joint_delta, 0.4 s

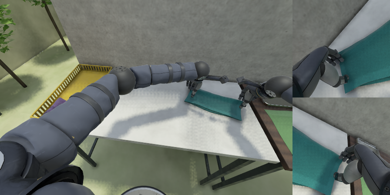R joints 97 43 -114 83 63 -49 63, 675 -268 57, 1 0 -100, 99 -12 1, 42, tips 15 18 124, 21 76 126, 4 75 125, -12 76 122, -28 78 109. L joints 80 3 -87 58 51 -67 60, 682 -37 37, -5 0 -100, -100 4 5, 42, tips 15 -18 124, 21 -75 125, 4 -76 125, -12 -75 121, -28 -78 109. Torso joints 619. Base. Camera 124 28 530, 63 25 -74, 36 -93 0

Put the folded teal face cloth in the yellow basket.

R457457501478417478628499t500500500i500501500m500500500r500500500l500500500 L483485495456469587451501t500500500i500500501m500500500l500500499 B500500500
